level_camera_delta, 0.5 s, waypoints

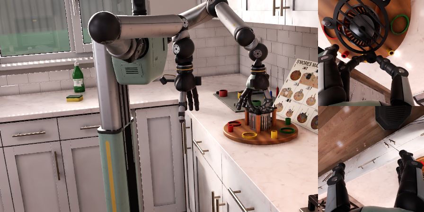R 75 381 1329, 0 100 0, 30 0 95, 126, tips 0 -75 145, 23 74 147, 0 74 147, -23 74 147. L 386 442 1532, 0 100 0, 73 0 -68, 21, tips 0 21 145, 23 -81 144, 0 -18 146, -23 -77 145. Base. Camera 573, -2 26 97, 100 7 0

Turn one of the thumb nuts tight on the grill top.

R500500500499500500500t500500500 L502500500500627500484t500492498i500503502m500512496r500499500 B500500500
